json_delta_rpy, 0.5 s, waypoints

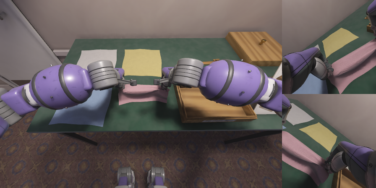R 466 -111 873, -1 0 -100, 100 3 -1, 0, tips 16 40 124, 22 51 126, 3 46 125, -12 47 121. L 461 91 873, 0 0 -100, -100 -2 0, 0, tips 15 -40 123, 22 -46 124, 2 -47 125, -12 -47 122. Base. Head 0 58. Camera 157 0 1295, 53 0 -85, 0 -100 0

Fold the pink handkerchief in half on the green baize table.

{"right": {"position": {"x": 42.3, "y": 1.5, "z": -35.5}, "rotation": {"roll": 0.1, "pitch": -0.2, "yaw": 0.0}, "thumb": {"thumb_x": 2.7, "thumb_y": 27.1, "thumb_z": -12.3}, "index": {"index_x": -3.9, "index_y": -19.7, "index_z": -9.3}, "middle": {"middle_x": 1.5, "middle_y": -8.0, "middle_z": -4.6}, "ring": {"ring_x": 0.0, "ring_y": -0.1, "ring_z": 0.0}}, "left": {"position": {"x": 42.0, "y": 1.9, "z": -35.3}, "rotation": {"roll": -0.1, "pitch": -0.2, "yaw": 0.0}, "thumb": {"thumb_x": 3.5, "thumb_y": -23.8, "thumb_z": -10.8}, "index": {"index_x": -3.2, "index_y": 14.4, "index_z": -7.2}, "middle": {"middle_x": 2.2, "middle_y": 8.2, "middle_z": -4.4}, "ring": {"ring_x": 0.0, "ring_y": -0.1, "ring_z": 0.1}}}
